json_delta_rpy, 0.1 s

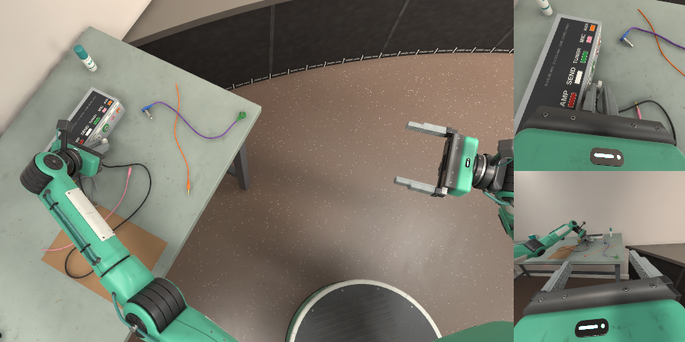R 509 -67 246, 56 82 -7, 83 -56 5, 110. L 816 586 41, 53 -36 -77, -65 -75 -10, 13. Camera 340 288 959, 30 -8 -95, -29 -96 -1

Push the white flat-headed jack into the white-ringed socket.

{"left": {"position": {"x": -1.4, "y": 0.8, "z": 1.5}}}
